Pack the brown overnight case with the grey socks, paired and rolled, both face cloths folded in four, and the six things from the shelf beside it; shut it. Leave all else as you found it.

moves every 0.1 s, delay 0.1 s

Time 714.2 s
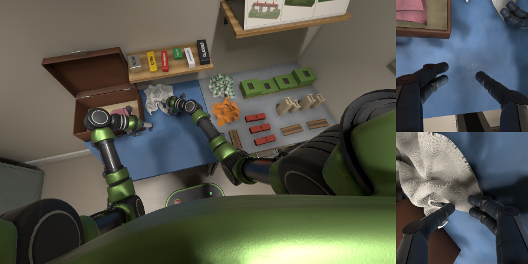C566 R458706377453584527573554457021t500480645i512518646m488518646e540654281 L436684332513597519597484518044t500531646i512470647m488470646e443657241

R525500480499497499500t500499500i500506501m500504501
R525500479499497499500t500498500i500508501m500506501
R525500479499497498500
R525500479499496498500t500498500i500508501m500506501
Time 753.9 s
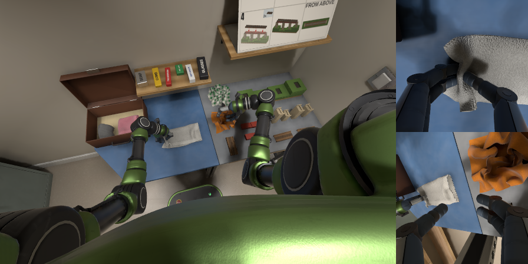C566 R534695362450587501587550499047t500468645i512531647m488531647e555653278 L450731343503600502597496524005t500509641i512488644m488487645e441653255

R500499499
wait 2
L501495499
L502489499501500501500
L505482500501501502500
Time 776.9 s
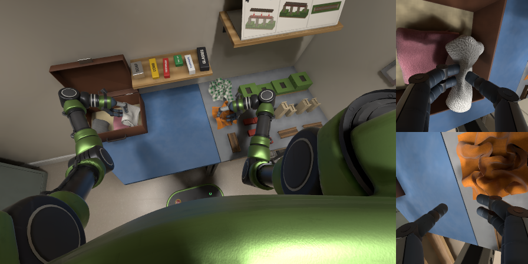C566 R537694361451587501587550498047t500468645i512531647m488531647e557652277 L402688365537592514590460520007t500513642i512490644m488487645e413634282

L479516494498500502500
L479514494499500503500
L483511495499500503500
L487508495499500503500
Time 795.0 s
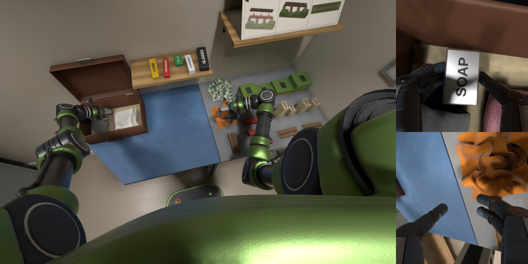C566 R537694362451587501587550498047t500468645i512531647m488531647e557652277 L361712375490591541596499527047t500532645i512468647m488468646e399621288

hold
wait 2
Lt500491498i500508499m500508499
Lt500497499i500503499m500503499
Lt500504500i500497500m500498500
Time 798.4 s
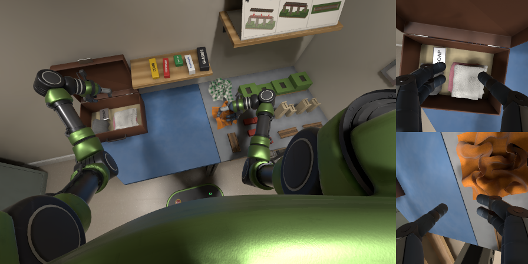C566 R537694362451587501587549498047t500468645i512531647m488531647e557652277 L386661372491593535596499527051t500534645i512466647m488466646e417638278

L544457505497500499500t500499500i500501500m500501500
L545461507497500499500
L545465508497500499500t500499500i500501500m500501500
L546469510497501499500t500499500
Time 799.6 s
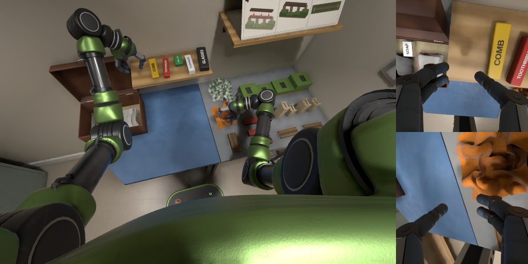C566 R537694361451587501587550498047t500468645i512531647m488531647e557652277 L433633390496598518597499525041t500529645i512472646m488471646e431624301

L537506532493500498500t500501500
L530510528495500498500
L522509522496500498500
L513506512498500499500
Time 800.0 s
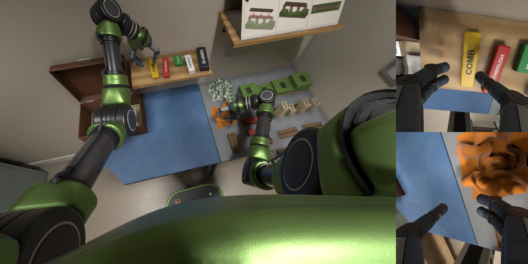C566 R535695360450587501587550498047t500468645i512531647m488531647e555653275 L444636400497599510597500525041t500530645i512472646m488471646e435615309

hold
hold
L499499499
hold
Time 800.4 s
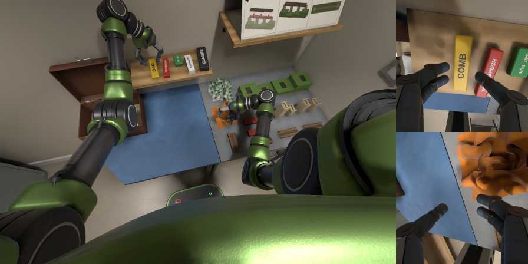C566 R535695360450587501587550498047t500468645i512531647m488531647e555653275 L446637402498600508597500525041t500530645i512472646m488471646e437611312

hold
L503500498501501500500
L507500498501502500500
L513501498502503501500t500496499i500503499m500503499
L517501498502504501500t500498500i500501500m500502500
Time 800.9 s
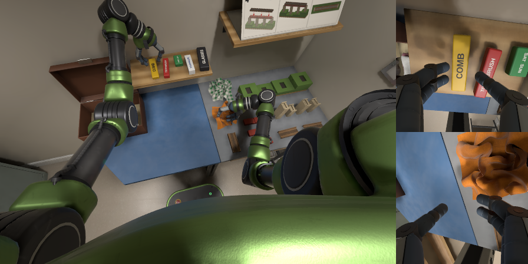C566 R537694361450587501587550498047t500468645i512531647m488531647e557652277 L449637403498600509597500524041t500530645i512472646m488471646e439611312

L520503497502505501500t500497500i500502500m500502500
L521504497502506501500t500501501i500499501m500499501
L521505497502505501500t500497500i500502500m500502500
L519505498502504501500t500501500i500500501m500500501
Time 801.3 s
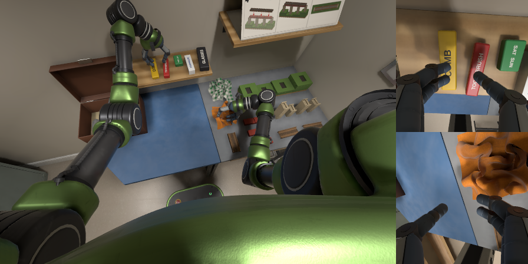C566 R535695360450587501587550498047t500468645i512531647m488531647e555653275 L454639402497599512598500518038t500528645i512473647m488473647e440613311

L517504498502504501500i500501500m500501500
L512503499t500501500
L507502499
hold
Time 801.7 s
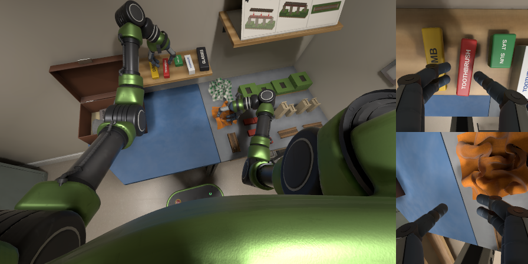C566 R535695360450587501587550498047t500468645i512531647m488531647e555653275 L460640402497599514599501514037t500528645i512474647m488474647e443614310

Li500499500
L500499498
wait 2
L501503499500501500500
L502506500
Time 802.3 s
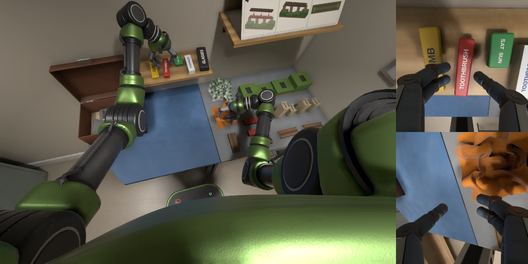C566 R535695360450587501587550498047t500468645i512531647m488531647e555653275 L461641402497599514599501514037t500528645i512473647m488474647e444614310

L502509500
L501510500
L500511499
L499510498
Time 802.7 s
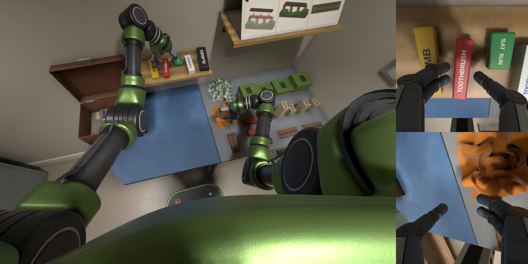C566 R535695360450587501587550498047t500468645i512531647m488531647e555653275 L461643402497599514599501513037t500528645i512473647m488474647e444615310

L499506498
L499503498
hold
hold
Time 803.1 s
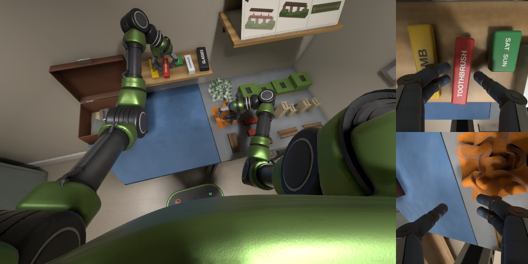C566 R535695360450587501587550498047t500468645i512531647m488531647e555653275 L461646402497599514599501513037t500528645i512473647m488474647e444615309

hold
hold
hold
L499499498
L498499498
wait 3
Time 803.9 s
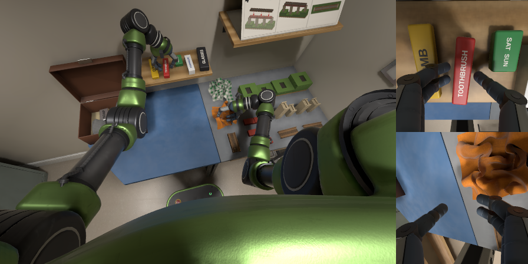C566 R535695360450587501587550498047t500468645i512531647m488531647e555653275 L461646402497599514599501513037t500528645i512473647m488474647e444616309

Lt500496500i500504500m500504500
Lt500492500i500508500m500507500
Lt500497499i500503499m500503499
Lt500498500i500503500m500503500
Lt500496500i500505500m500505500
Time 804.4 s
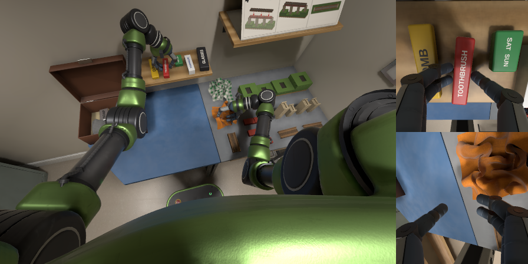C566 R535695360450587501587550498047t500468645i512531647m488531647e555653275 L461646402497599514599501513027t500522645i512478647m488478647e444616309

Lt500496500i500504500m500504500
Lt500501500i500505500m500501500
Lt500498499i500502499m500502499
Lt500494498i500504498m500504498
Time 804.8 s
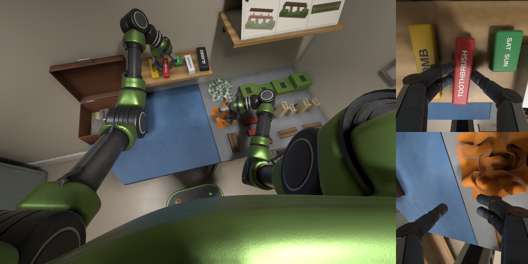C566 R535695360450587501587550498047t500468645i512531647m488531647e555653275 L461646402497599514599501513026t500522646i512480647m488480647e444616309

Lt500490497i500505498m500506498
hold
Li500506498
hold
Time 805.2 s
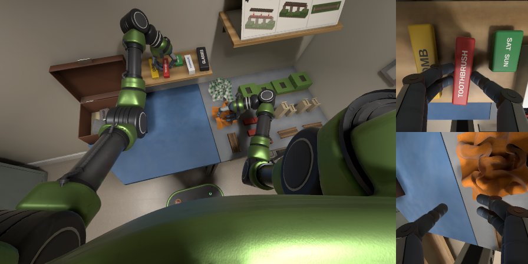C566 R535695360450587501587550498047t500468645i512531647m488531647e555653275 L461646402497599514599501513024t500521645i512480646m488480646e444616309

Lm500506498
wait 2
L498490497
L496481495
L491477492
L485481487501499500500
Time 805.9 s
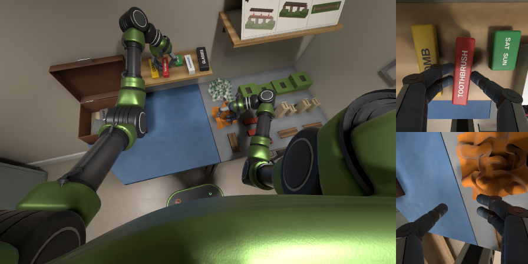C566 R535695360450587501587550498047t500468645i512531647m488531647e555653275 L461644402497599514599501513024t500521645i512480646m488480646e444615309

L474487482502498500500
L463492476503498500500
L453496472503498500500
L448498470503498500500
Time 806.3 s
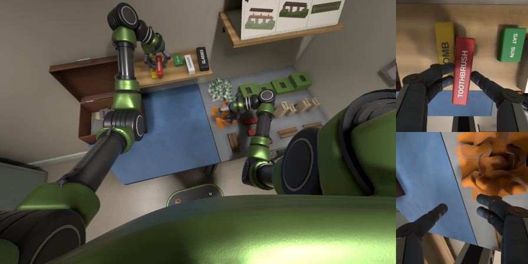C566 R535695360450587501587550498047t500468645i512531647m488531647e555653275 L453639397497599516599501515024t500521645i512480646m488480646e440619306

L447499469503497501500
L448500469503497501500
L451503469
L453507470502498500500
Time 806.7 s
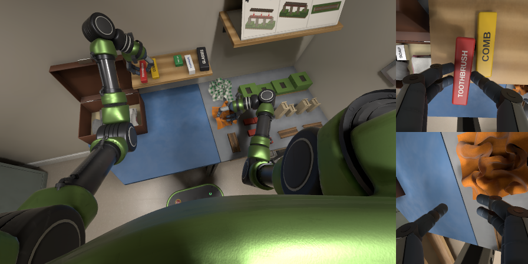C566 R537694361450587501587550498047t500468645i512531647m488531647e557652277 L437638388496598520598501518024t500521645i512480646m488480646e434626300

L455512470502498500500
L456517470502498500500
L458520471502498501500
L460523473502498501500
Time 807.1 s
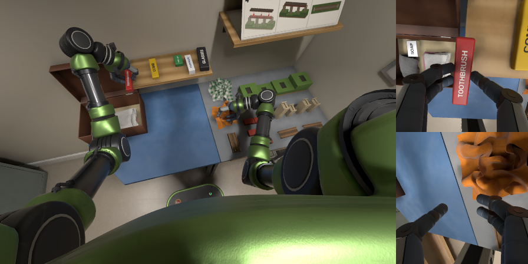C566 R537694361450587501587550498047t500468645i512531647m488531647e557652277 L421641378495597522598500520024t500521645i512480646m488480646e427632291

L462526476
L464529479500499500500
L466533481
L467538482498499499500
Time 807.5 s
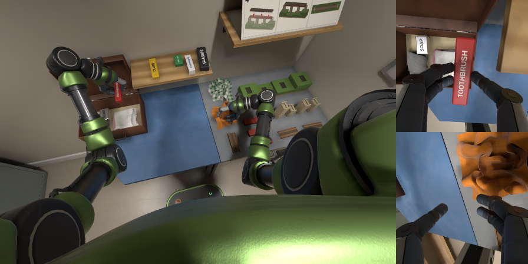C566 R537694362450587501587550498047t500468645i512531647m488531647e557652277 L408650370494597524598500522024t500521645i512480646m488480646e424637283

L468542483
L471545484497499500500
L475547486
L480548488497499500500
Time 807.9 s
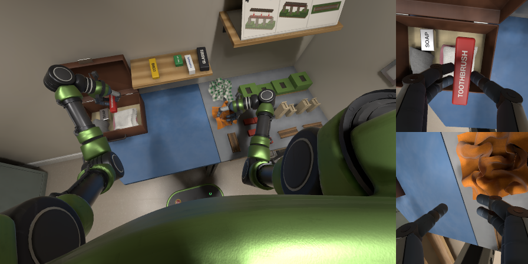C566 R537694362450587501587550498047t500468645i512531647m488531647e557652277 L396664364495597522597500523024t500521645i512480646m488480646e421640277

L484549490497499499500
L488549493496500499500
L491547494496500499500
L493545496496500499500
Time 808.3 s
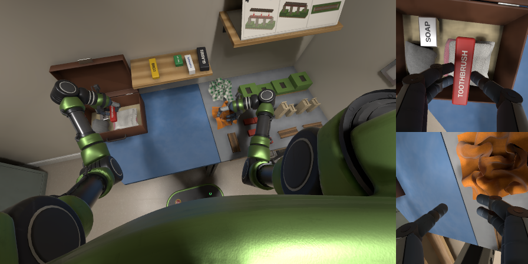C566 R537694362450587501587550498047t500468645i512531647m488531647e557652277 L390681361496598518597500524024t500521645i512480646m488480646e420641274

L495538497497500500500
L498529498497500500500
L500517498
hold
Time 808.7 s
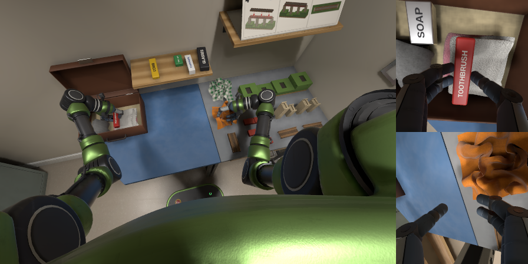C566 R537694362451587501587549498047t500468645i512531647m488531647e557652277 L388695360497599514597500523024t500521645i512480646m488480646e419640275

L500502499
hold
hold
hold
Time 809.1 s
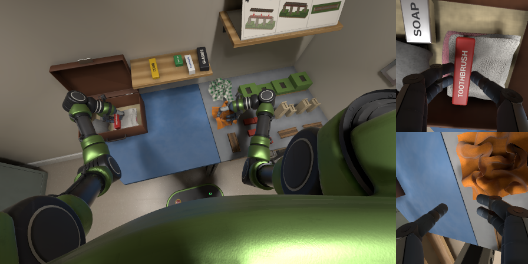C566 R537694362450587501587550498047t500468645i512531647m488531647e557652277 L388697360497599513597500524024t500521645i512480646m488480646e419640275

hold
hold
L501499499
L502499500
hold
hold
L500499499
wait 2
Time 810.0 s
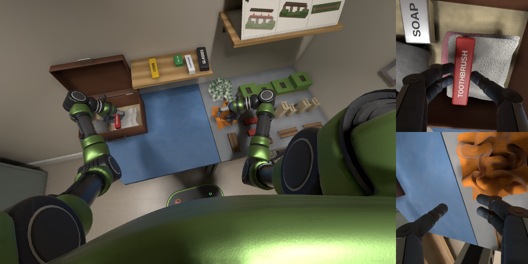C566 R537694362450587501587550498047t500468645i512531647m488531647e557652277 L388697360497599513597500524024t500521645i512480646m488480646e419640275

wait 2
L500500499
L500502499
L500504498501500500500
L500505498
L500506498
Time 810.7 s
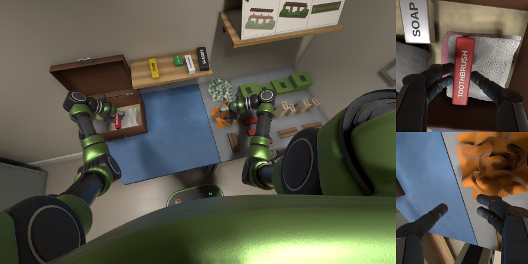C566 R537694362450587501587550498047t500468645i512531647m488531647e557652277 L388698360497599513597500524024t500521645i512480646m488480646e419640275

L500506499
L500506499
L500506499
L500506498
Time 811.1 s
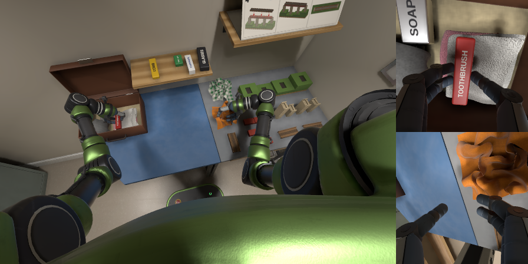C566 R537694362450587501587550498047t500468645i512531647m488531647e557652277 L388700360497599513597500524024t500521645i512480646m488480646e419640275

L500506498
L500506498
L500506498
L499505498
